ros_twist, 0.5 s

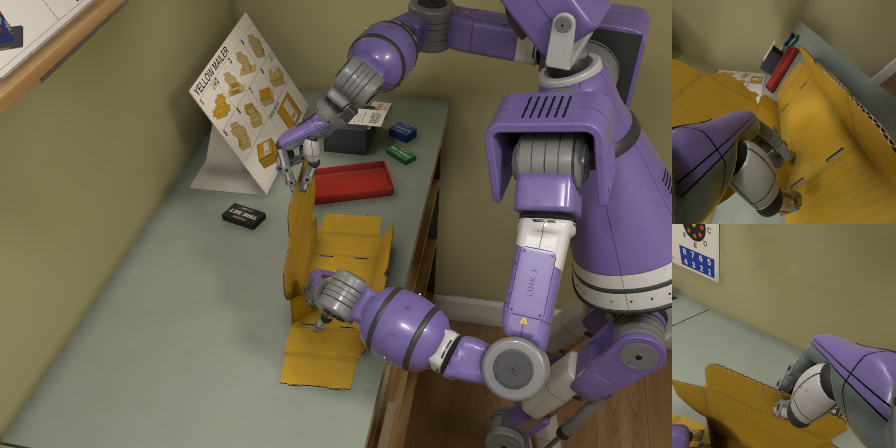R 500 168 1068, -4 27 -96, 98 22 2, 0, tips 13 37 124, 22 49 125, 4 49 125, -10 43 56. L 424 274 861, 39 -1 -92, -36 92 -16, 37, tips 15 -20 124, 24 -73 125, 6 -72 125, -10 -40 66. Base. Camera -61 1258 1921, 32 -72 -61, -92 -38 -4

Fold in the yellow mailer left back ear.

right_twist: {linear: {x: 0.000, y: 0.000, z: 0.000}, angular: {x: 0.00, y: 0.00, z: 0.00}}
right_gripper: {position: 0.000}
right_thumb: {thumb_x: 0.000, thumb_y: 0.000, thumb_z: 0.000}
right_index: {index_x: 0.000, index_y: 0.000, index_z: 0.000}
right_middle: {middle_x: 0.000, middle_y: 0.003, middle_z: 0.002}
right_ring: {ring_x: 0.000, ring_y: 0.000, ring_z: 0.000}
left_twist: {linear: {x: 0.032, y: -0.017, z: 0.003}, angular: {x: 0.13, y: -0.06, z: 0.00}}
left_gripper: {position: 0.038}
left_thumb: {thumb_x: 0.000, thumb_y: 0.000, thumb_z: 0.000}
left_index: {index_x: 0.000, index_y: 0.000, index_z: 0.000}
left_middle: {middle_x: 0.002, middle_y: -0.001, middle_z: 0.002}
left_ring: {ring_x: 0.000, ring_y: 0.000, ring_z: 0.000}
cmd_vel: {linear: {x: 0.000, y: 0.000}, angular: {z: 0.000}}
